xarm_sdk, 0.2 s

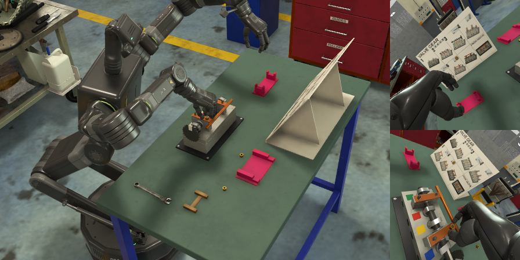R 447 -83 991, 0 0 -100, 97 26 -1, 9, tips 15 30 124, 15 64 125, 7 43 72, -10 40 63, -21 39 58. L 568 283 1063, 0 0 -100, -93 37 0, 46, tips 14 -16 125, 24 -76 125, 6 -77 125, -10 -40 66, -21 -39 59. Camera 797 -1372 2119, -22 71 -67, 97 23 -7
right.set_servo_cartesian([447.3, -83.1, 991.4, -179.7, 0.1, 104.9])
right.set_gripper_position(80)
right.move_thumb(15.0, 29.8, 124.0)
right.move_index(15.3, 64.4, 125.1)
right.move_middle(6.5, 43.3, 72.4)
right.move_ring(-10.0, 40.2, 63.2)
right.move_little(-21.3, 39.2, 58.3)
left.set_servo_cartesian([567.8, 283.2, 1062.6, -180.0, 0.0, -111.8])
left.set_gripper_position(404)
left.move_thumb(14.5, -16.1, 124.8)
left.move_index(23.9, -76.4, 125.2)
left.move_middle(6.0, -77.1, 124.9)
left.move_ring(-10.1, -39.9, 66.3)
left.move_little(-21.0, -39.1, 59.3)

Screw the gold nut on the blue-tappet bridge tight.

right.set_servo_cartesian([447.8, -84.1, 991.0, -179.6, 0.1, 120.4])
right.set_gripper_position(79)
right.move_thumb(15.1, 29.6, 124.0)
right.move_index(14.8, 63.4, 125.0)
right.move_middle(5.7, 43.5, 73.7)
right.move_ring(-10.0, 40.2, 65.2)
right.move_little(-20.9, 39.0, 58.6)
left.set_servo_cartesian([567.8, 283.1, 1062.3, -180.0, 0.0, -111.8])
left.set_gripper_position(409)
left.move_thumb(14.6, -15.8, 124.0)
left.move_index(24.0, -76.5, 125.1)
left.move_middle(5.9, -77.2, 124.9)
left.move_ring(-10.2, -40.1, 65.6)
left.move_little(-20.6, -39.1, 59.5)
